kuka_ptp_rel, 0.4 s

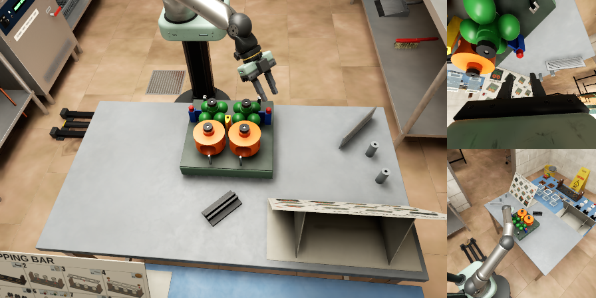R joints 1 56 60 78 -65 37 26, 658 420 198, 44 44 -79, -71 71 0, 36. Torso joints 558. Base. Camera 1367 397 912, -56 -12 -82, -10 99 -7

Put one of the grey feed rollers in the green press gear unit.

PTP_REL {A1 0.12, A2 -0.52, A3 0.80, A4 -0.76, A5 1.11, A6 1.24, A7 -1.09}
GRIP(41.9)
